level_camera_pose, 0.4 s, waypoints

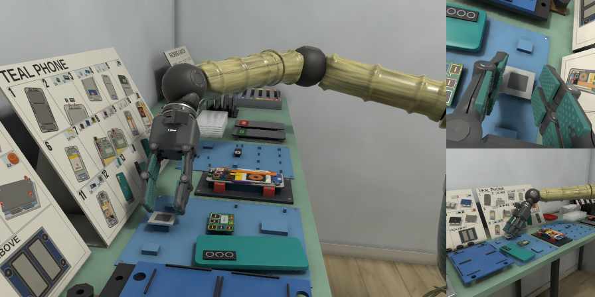R -86 291 548, -7 71 -70, -99 2 12, 41. Camera 338, 1 34 94, 100 -4 0
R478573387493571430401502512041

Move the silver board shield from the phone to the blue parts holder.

R478575387493573432401502512031
